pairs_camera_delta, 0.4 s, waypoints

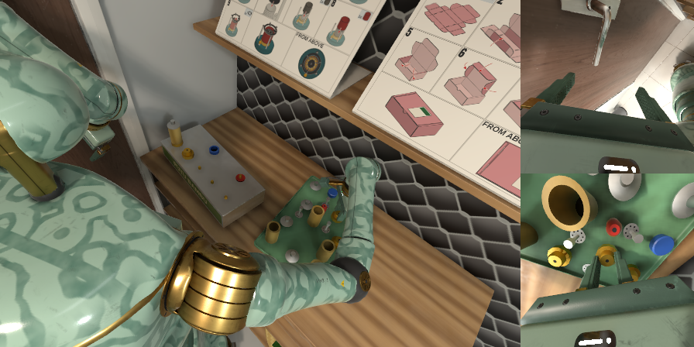R 260 129 877, -8 65 76, 0 -76 65, 26. L -456 -91 673, -68 27 68, 55 81 23, 110. Base. Camera 772, 8 -64 -76

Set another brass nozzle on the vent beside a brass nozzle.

R: position x=-18 y=-50 z=-44 rotation rx=+0.4 ry=-3.2 rz=-3.9 grip=-26 | L: position x=+0 y=+0 z=+0 | base forward=+0 left=+0 turn_left=+0.0
